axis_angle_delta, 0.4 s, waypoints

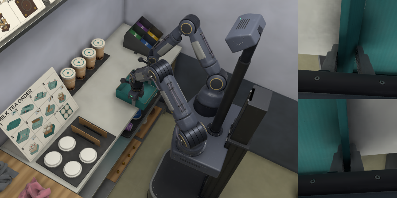R 451 -224 27, 0 -1 -100, -7 -100 1, 9. L 464 -32 30, 0 0 -100, -6 -100 0, 30. Base. Camera 6 1114 1564, 20 -60 -77, -91 -41 9

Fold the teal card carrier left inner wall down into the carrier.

right position: -0.1 -0.1 -0.4; rotation: -0.39 -0.13 0.91 0.4; gripper: 0.0
left position: 0.0 1.1 -0.7; rotation: 0.44 0.66 0.61 0.6; gripper: 0.0
base: 0.0 0.0 0.0
